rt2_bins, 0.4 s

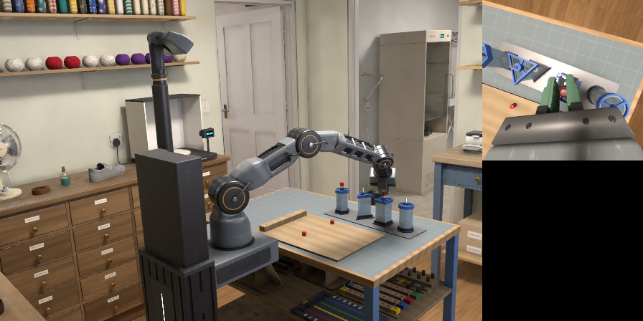R 724 -168 151, 52 26 -82, 45 -89 1, 15. Base. Camera -852 -1131 695, 64 74 -22, 75 -66 -6

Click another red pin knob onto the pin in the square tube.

0 128 128 128 128 128 128 184 128 128 128
